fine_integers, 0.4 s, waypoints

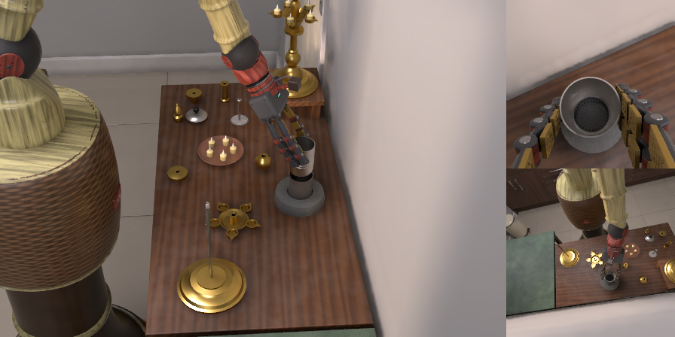R 612 142 942, 52 -15 -84, -28 -96 0, 56. Camera 570 -1107 1980, -4 75 -66, 100 6 1
61229,14191,94169,29064,-4215,8591,5638

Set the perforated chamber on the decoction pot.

61330,14205,92264,29058,-4216,8608,4457
